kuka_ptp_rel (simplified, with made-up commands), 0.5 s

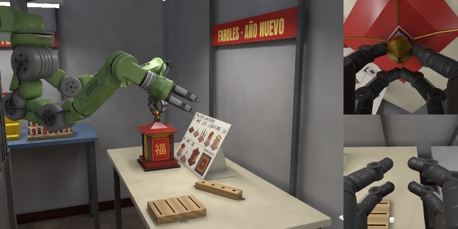R joints 45 -28 96 61 68 -97 85, 547 -447 435, 87 0 -50, 0 -100 0, 18, tips 18 -17 147, 18 17 146, -18 17 146, -18 -17 147. L joints 8 47 38 23 53 -139 -10, 671 283 292, -1 0 -100, -58 81 0, 25, tips 18 18 146, 18 -22 146, -18 -5 145, -18 4 145. Torso joints 790. Base. Camera 136 -1402 576, 34 93 -17, 94 -34 -2

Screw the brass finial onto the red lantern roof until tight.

R: PTP_REL {A1 0.04, A2 -0.28, A3 0.44, A4 -0.30, A5 -0.01, A6 0.14, A7 -0.18}
R: GRIP(17.6)
L: PTP_REL {A1 -1.73, A2 1.33, A3 -8.97, A4 11.47, A5 5.95, A6 -8.07, A7 -48.18}
L: GRIP(9.7)
